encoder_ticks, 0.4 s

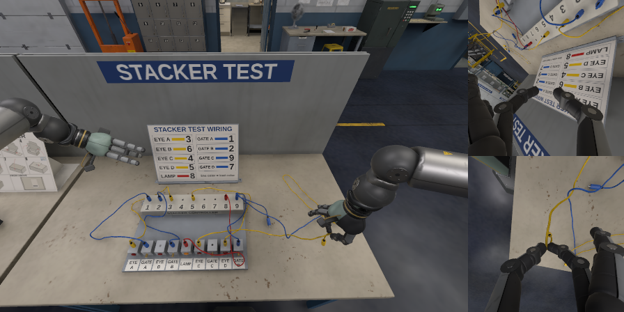R joints 101 68 -114 132 -76 -6 133, 368 -310 213, -1 1 -100, 95 33 0, 0, tips 0 -8 146, 23 78 145, 0 9 147, -23 88 141. L joints 79 63 -78 68 -69 40 -22, 615 364 314, 22 -72 -65, 61 62 -49, 23, tips 0 21 145, 23 -102 129, 0 -19 147, -23 -99 133. Torso joints 921. Base. Head 0 45. Camera 137 1 790, 70 0 -71, 0 -100 0
3192,2823,751,3550,1179,1980,3564,0,0,-8,146,23,78,145,0,9,147,-23,88,141,2943,2769,1158,2826,1267,2502,1799,23,0,21,145,23,-102,129,0,-19,147,-23,-99,133,921,0,0,2048,2048,2560

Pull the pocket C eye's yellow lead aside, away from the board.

3192,2824,751,3551,1179,1980,3563,0,0,16,132,23,78,145,0,-24,127,-23,88,141,2943,2769,1158,2826,1267,2502,1799,23,0,21,145,23,-102,129,0,-20,147,-23,-102,129,921,0,0,2048,2048,2561
